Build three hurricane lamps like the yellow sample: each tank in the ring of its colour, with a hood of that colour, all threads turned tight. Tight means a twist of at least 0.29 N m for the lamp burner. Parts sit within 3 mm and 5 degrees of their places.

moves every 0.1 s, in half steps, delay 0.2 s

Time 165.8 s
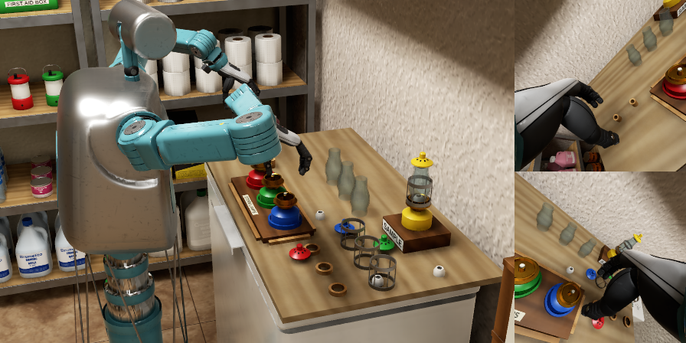C525 R513686645500600500599500513068t515505624i521588626m505588626e493633568 L479682757500600500402500481068t515495625i521412626m504412625e397641798

R516488427498480500500
R511496455500486500500
R507502476
R504506489498498500500
hold
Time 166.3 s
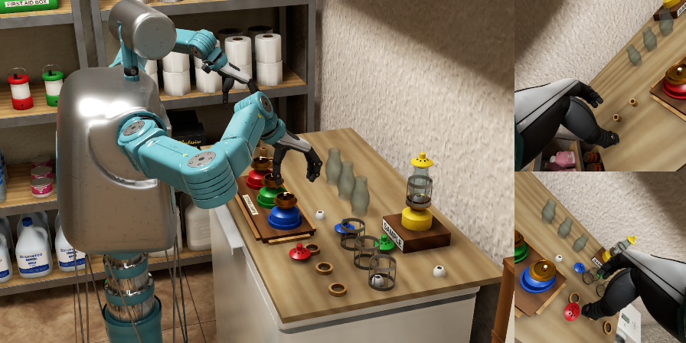C525 R518681623500600501594500535068t515505624i521588626m505588626e472643544 L479682757500600500402500481068t515495625i521412626m504412625e397641798

hold
R500500500500500500500
hold
hold
B500497500
B500487500
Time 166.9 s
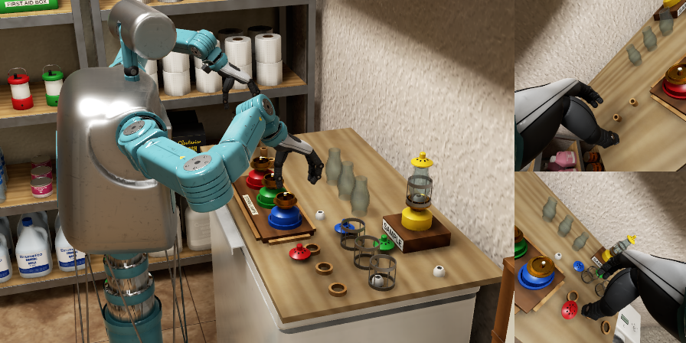C525 R518682622500600500593500536068t515505624i521588626m505588626e472643544 L479682757500600500402500481068t515495625i521412626m504412625e397641798

R500502498 B500472500
B500458499
B501448499
B501442499
B501441499
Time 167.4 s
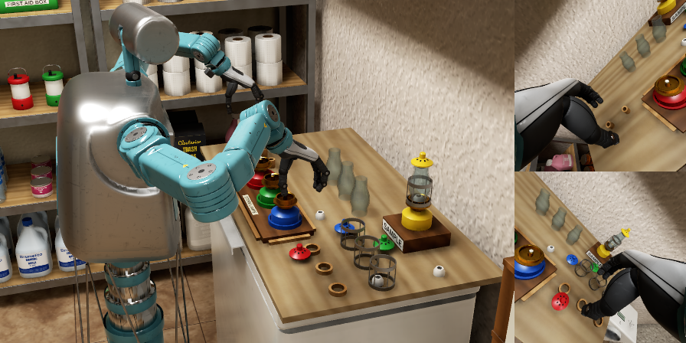C525 R522682606500600500593500536068t515505624i521588626m505588626e476643528 L484682740500600500402500481068t515495625i521412626m504412625e402641782

B501444499
B500450500
B500460500
B500473500
B500488500
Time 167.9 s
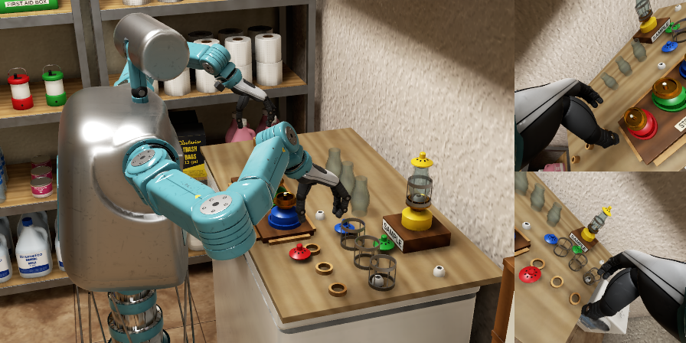C525 R530682579500600500594500535068t515505624i521588626m505588626e483643504 L492682714500600500402500481068t515495625i521412626m504412625e410641759

hold
hold
hold
hold
hold
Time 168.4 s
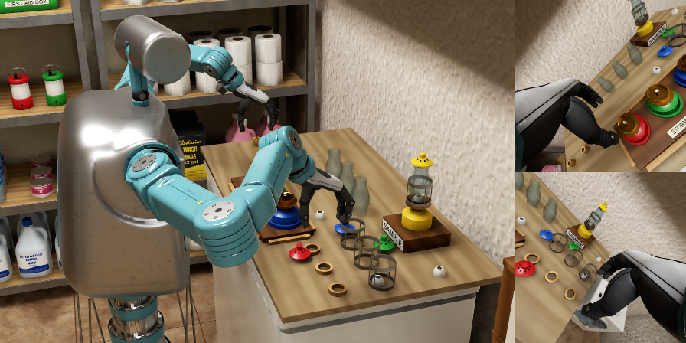C525 R531682576500600500594500535068t515505624i521588626m505588626e485643497 L493682710500600500402500481068t515495625i521412626m504412625e412641752

hold
L517510482500508500500
L535522462500518500500
L552534443500528500500
L562540433500534500500
